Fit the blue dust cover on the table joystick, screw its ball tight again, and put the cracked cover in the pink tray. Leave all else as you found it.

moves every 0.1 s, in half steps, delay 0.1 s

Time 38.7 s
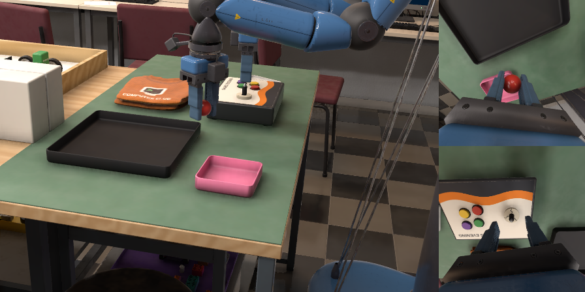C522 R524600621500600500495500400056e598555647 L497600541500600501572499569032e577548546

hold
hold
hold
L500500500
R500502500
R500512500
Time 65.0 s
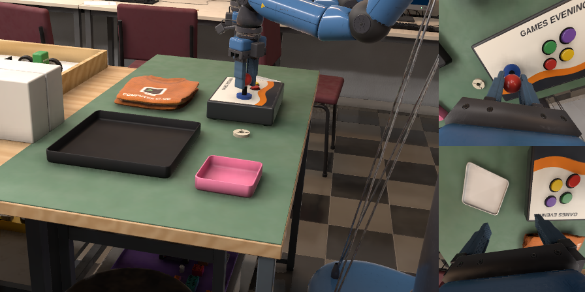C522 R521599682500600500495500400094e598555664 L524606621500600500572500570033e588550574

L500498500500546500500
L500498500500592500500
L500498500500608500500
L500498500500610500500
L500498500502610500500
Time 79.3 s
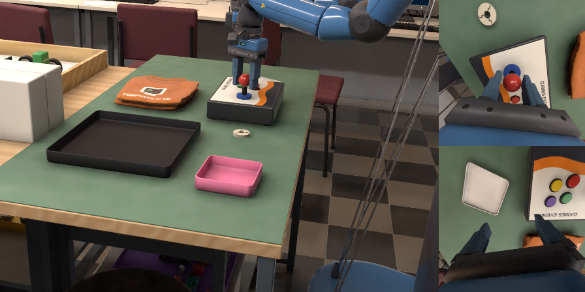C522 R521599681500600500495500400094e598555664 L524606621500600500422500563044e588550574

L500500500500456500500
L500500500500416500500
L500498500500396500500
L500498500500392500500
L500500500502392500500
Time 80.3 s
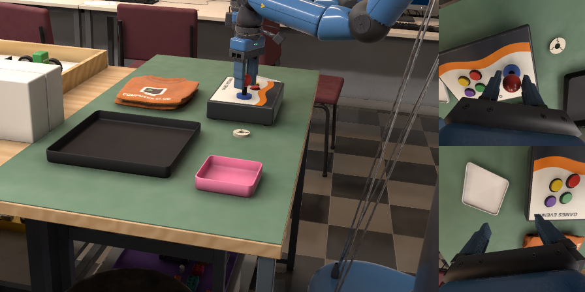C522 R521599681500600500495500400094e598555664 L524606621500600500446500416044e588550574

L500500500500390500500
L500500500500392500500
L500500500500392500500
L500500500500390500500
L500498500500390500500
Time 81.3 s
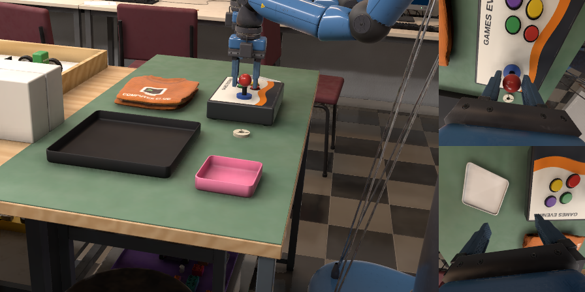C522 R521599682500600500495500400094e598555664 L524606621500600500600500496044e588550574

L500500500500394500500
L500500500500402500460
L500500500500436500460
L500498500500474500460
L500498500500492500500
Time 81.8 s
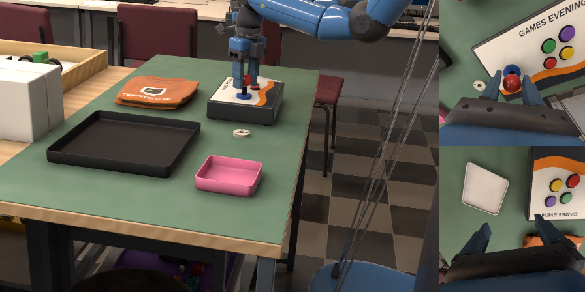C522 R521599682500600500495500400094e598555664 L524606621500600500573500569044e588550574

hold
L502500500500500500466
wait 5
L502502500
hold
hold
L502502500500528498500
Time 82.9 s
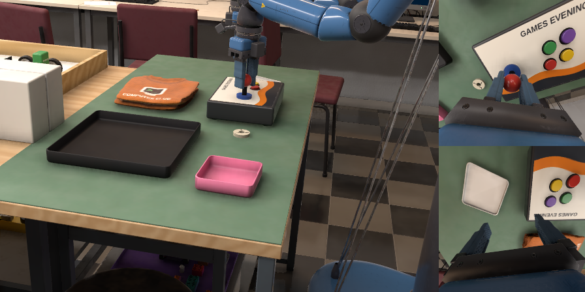C522 R521599681500600500495500400094e597555664 L524606621499600500572501570033e589550574

L502502500500560498500
L502502500500586500500
L502502500500602500500
L502502500500608498500
L502502500500610498500
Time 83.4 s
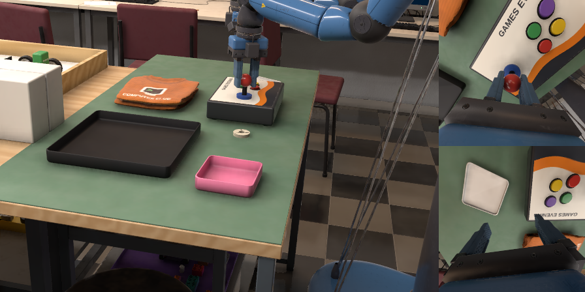C522 R521599681500600500495500400094e598555664 L524606621499600500598501517033e589550574

L502502498500610498500
L502502498500610500500
L502502500500610500500
L502502500498610500500
L500502500498610500500
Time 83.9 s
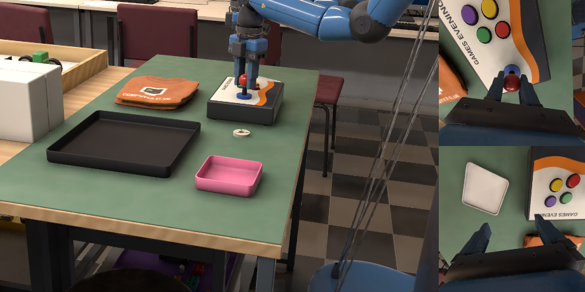C522 R521599682500600500495500400094e598555664 L524606621499600500564501424033e589551574

L500502498500610498500
L500502498500610498500
L500502500500608500500
L500502500500608500500
L500500500500610500500
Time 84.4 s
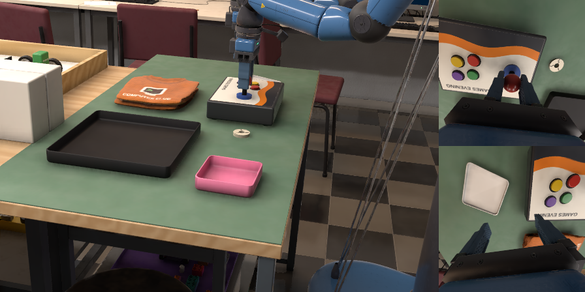C522 R521599682500600500495500400094e598555664 L524606621500600500466500406033e588550574

L500500500500610500500
L500500500500610500500
L502500500500610500500
L502500500500608502500
L502500500500608500500
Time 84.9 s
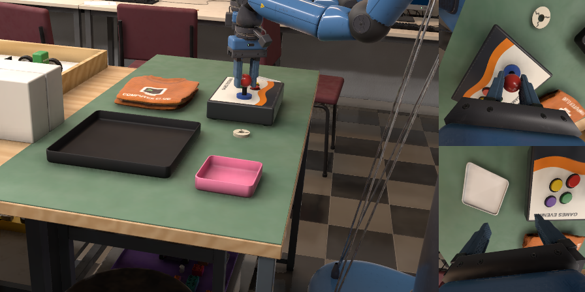C522 R521599681500600500495500400094e597555664 L524606621500600500402500483033e588550574

L500500500500610500500
L500500500500610500500
L502500500500610500500
L502500500500610500500
L502500500500608500500
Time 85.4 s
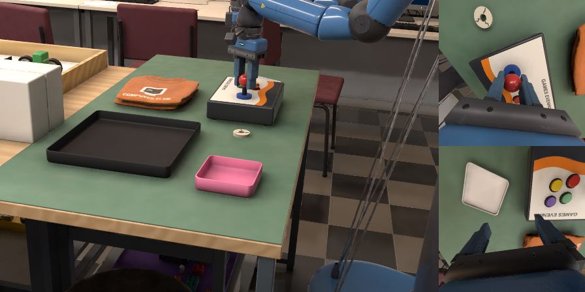C522 R521599681500600500495500400094e598555664 L524606621500600500435500576033e589550574

L500500500500608500500
L500500500500606500500
L500500500500592500500
L500500500500574500500
L500500500500544500500
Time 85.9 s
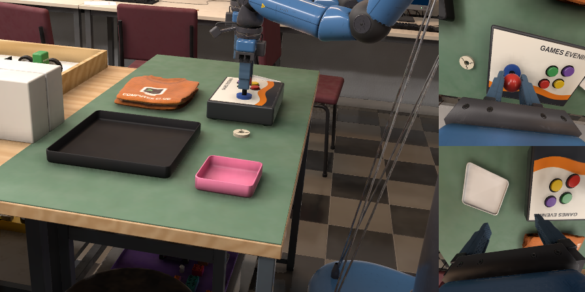C522 R521599681500600500495500400094e598555664 L524606621500600500526500597033e589550574

hold
hold
L502500500500504500523
hold
hold
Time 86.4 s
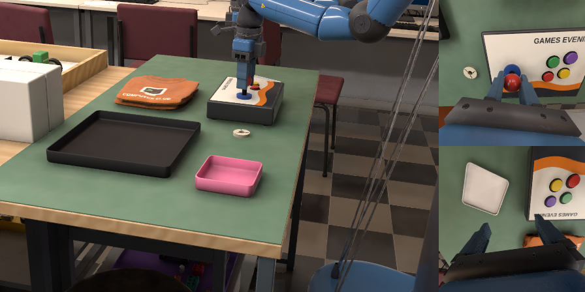C522 R521599681500600500495500400094e598555664 L524606621500600500542500591033e589550574

hold
hold
hold
L500498500
L500486500
L500472500
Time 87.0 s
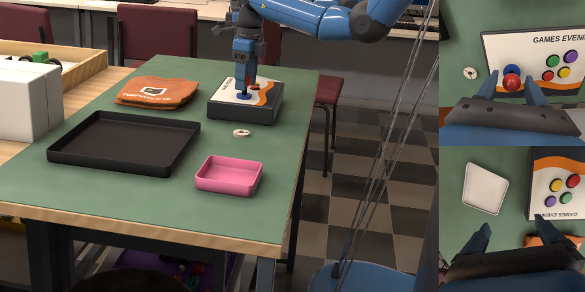C522 R521599682500600500495500400094e598555664 L524606621500600500544500590056e589550574

L500456498
L500444496
L498456480500496500500
L497476459500492500500
L496494431500488498500
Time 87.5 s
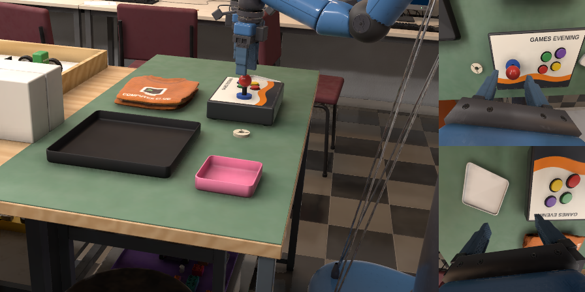C522 R521599682500600500495500400094e598555664 L524595619499600500543500590056e588550574

L495504411500484498500
L496514405500480500500
L495526409498478500500
L495550427498480500500
L496570447500482500500
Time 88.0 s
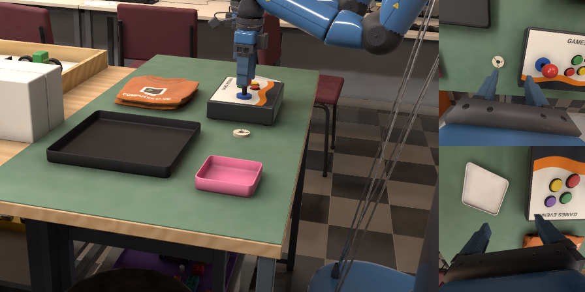C522 R521599681500600500495500400094e597555664 L522597596500600500528500596056e593555563

L500566466500486500500
L499550478500490502500
L499530488498494502500
L500512496
L500502500500500500500
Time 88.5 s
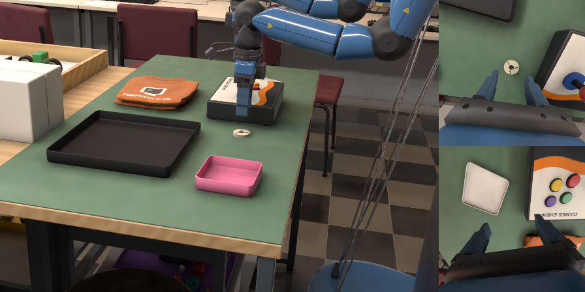C522 R521599682500600500495500400094e598555664 L522612587500600500516500599056e597557559

hold
hold
hold
hold
L500506500
L500516500
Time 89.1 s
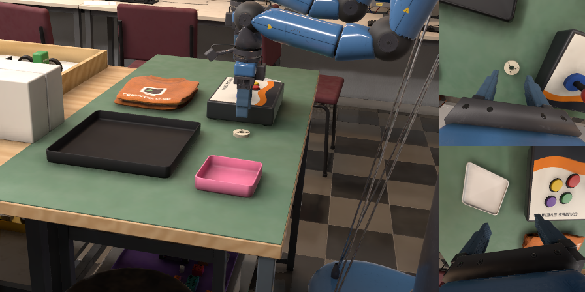C522 R521599681500600500495500400094e598555664 L522613587500600500516500599056e597557559

L500530500
L500542500
L500546500
L500544498
L500534498
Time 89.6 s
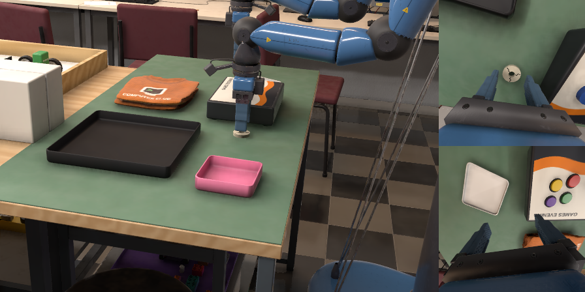C522 R521599681500600500495500400094e598555664 L522623587500600500516500599056e596556559

L500522500
hold
hold
L502500500500500500460
L502500500500500500460
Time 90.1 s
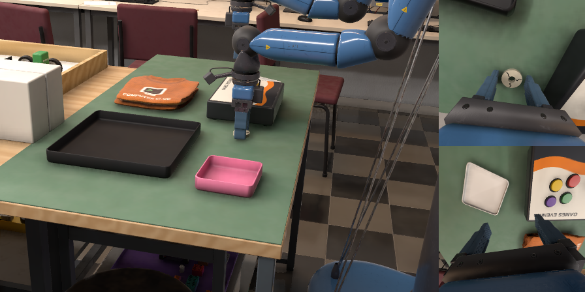C522 R521599681500600500495500400094e597555664 L522627587500600500516500599056e596556559

L500500500500500500460
L500500500500500500460
L500500498500500500490
L500500498500500500490
L500500500500500500490
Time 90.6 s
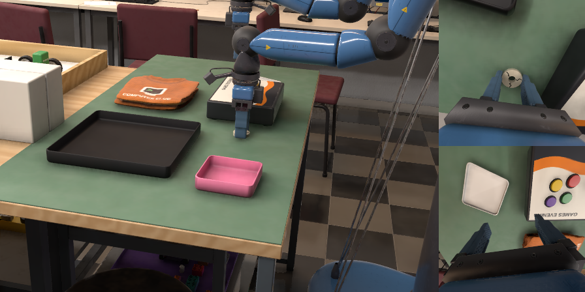C522 R521599682500600500495500400094e598555664 L522627587500600500516500599041e596556559

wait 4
L500488500
L500472500
L500450498
L501436492500498500500
L497446471500492500500
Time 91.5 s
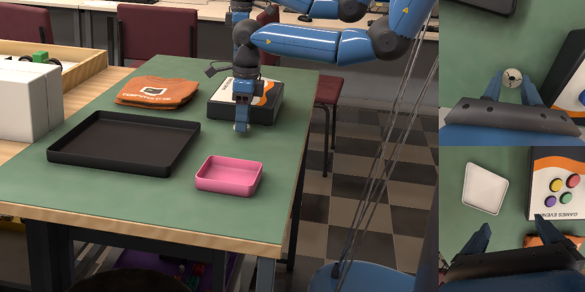C522 R521599682500600500495500400094e598555664 L522621587500600500516500599041e596556559

L492462447500486500500
L487476422500480500500
L486484404500474498500
L486490398498472500500
L486492398498474500500
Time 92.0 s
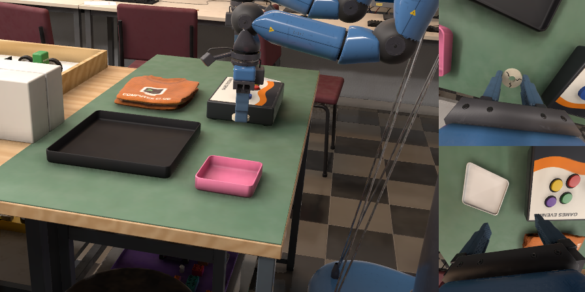C522 R521599682500600500495500400094e598555664 L519611570500600501500499600041e598557554

L484496397498474500500
L484500397498472500500
L486506400498472500500
L484508399500474500500
L484510399500474502500
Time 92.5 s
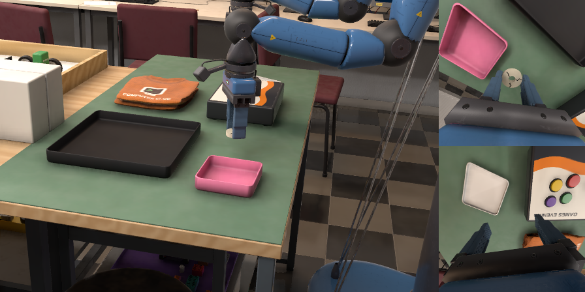C522 R521599682500600500495500400094e598555664 L516611542501600500474500597041e595557547

L488510404498474502500
L489508422498480500500
L491506442498486500500
L494504467498492500500
L499502488500496500500
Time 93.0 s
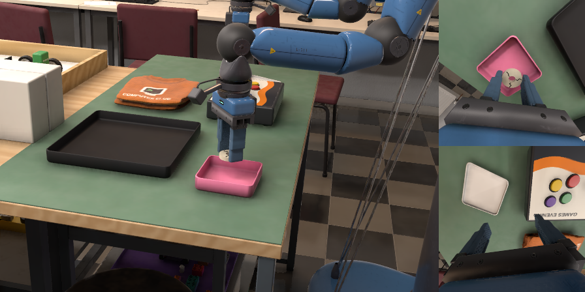C522 R521599681500600500495500400094e598555664 L512613519500600500455500589041e589554540

hold
hold
hold
hold
hold
L503510504
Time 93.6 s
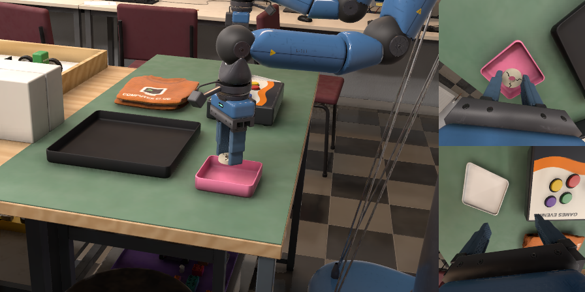C522 R521599681500600500495500400094e598555664 L512614517500600500454500589041e589554539

L507522509
L507540509
L505550507
L502544502
L500530500500500502513
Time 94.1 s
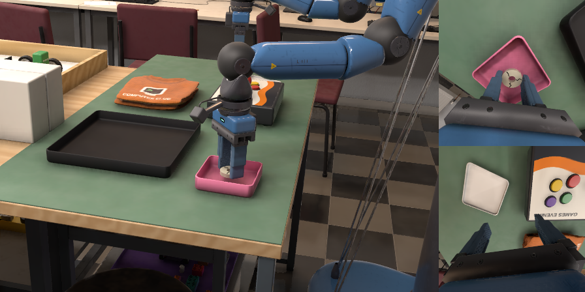C522 R521599682500600500495500400094e598555664 L513623519501600500454500589041e590554540

L500516500
L502506500500500500500
hold
hold
hold
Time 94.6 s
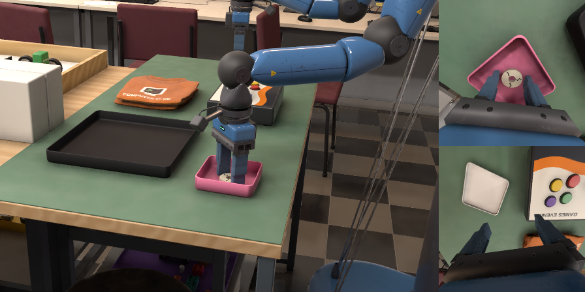C522 R521599682500600500495500400094e597555664 L513626519500600500454500589054e589554540

L500496500
L500486500
L500470500
L500448500
L500428500500500500540
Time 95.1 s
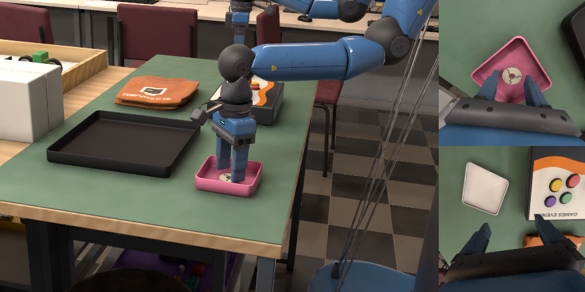C522 R521599681500600500495500400094e597555664 L513621519500600500454500589054e590554540

L502418500
L502420500
L500440500
L498462500
L498482500
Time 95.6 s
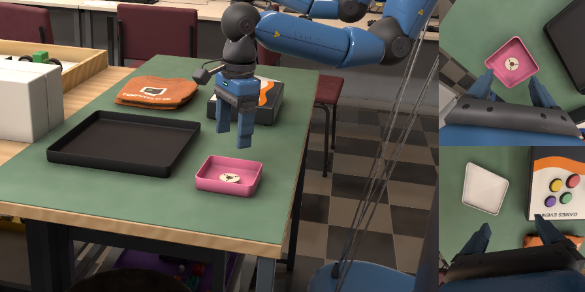C522 R521599682500600500495500400094e598555664 L513603519499600500454500589083e590554540

hold
hold
hold
hold
hold
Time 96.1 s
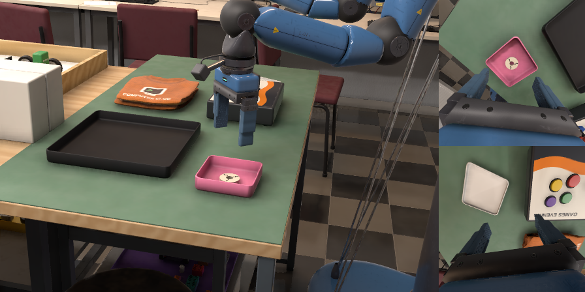C522 R521599681500600500495500400094e598555664 L513601519500600500454500589094e590554540

hold
hold
hold
hold
hold
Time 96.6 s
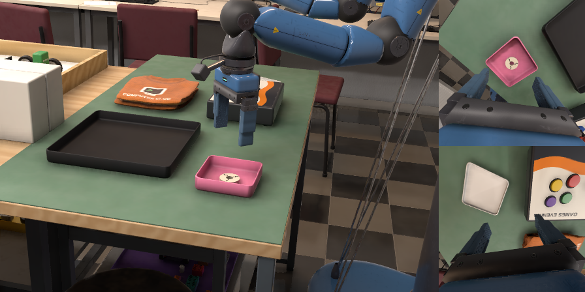C522 R521599681500600500495500400094e598555664 L513601519500600500454500589094e590554540

done
